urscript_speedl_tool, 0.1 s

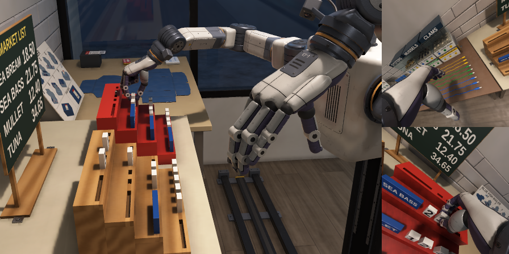R -190 463 1355, -14 99 -1, -98 -14 -12, 7, tips 15 35 124, 23 58 125, 7 57 126, -10 43 56, -22 42 51. L 111 255 519, 0 100 0, 95 0 31, 96, tips 15 12 123, 21 -106 124, 4 -106 125, -13 -107 122, -28 -104 102. Camera 620, 0 39 92, 100 1 0

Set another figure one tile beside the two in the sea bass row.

speedl(in_tool([0.002, 0.002, 0.024, 0.00, 0.00, 0.00]), a=5) # right
rq_move(255) # right
set_thumb([0.000, 0.000, 0.000]) # right
set_index([0.000, 0.000, 0.000]) # right
set_middle([0.000, 0.000, 0.000]) # right
set_ring([0.000, 0.000, 0.000]) # right
set_little([0.000, 0.000, 0.000]) # right
speedl(in_tool([0.000, 0.000, 0.000, 0.00, 0.00, 0.00]), a=5) # left
rq_move(0) # left
set_thumb([0.000, 0.000, 0.000]) # left
set_index([0.000, 0.000, 0.000]) # left
set_middle([0.000, 0.000, 0.000]) # left
set_ring([0.000, 0.000, 0.000]) # left
set_little([0.000, 0.000, 0.000]) # left
